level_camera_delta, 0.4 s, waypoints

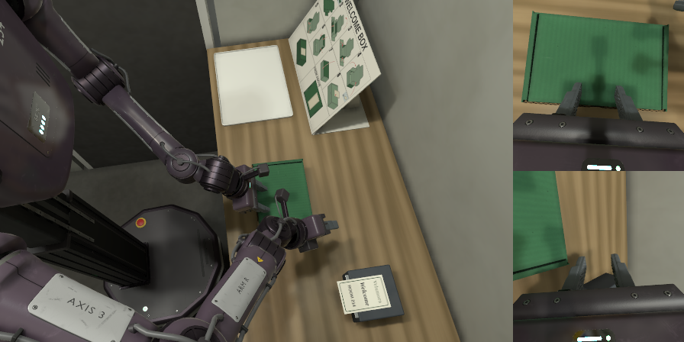R 146 845 237, 67 69 27, 70 -71 9, 38. L -9 885 330, 50 87 5, 10 0 -100, 50. Base. Camera 1775, -3 91 42, 100 3 0

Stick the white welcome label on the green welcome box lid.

R492513407506494478500 L502487503500500500501 B500500500
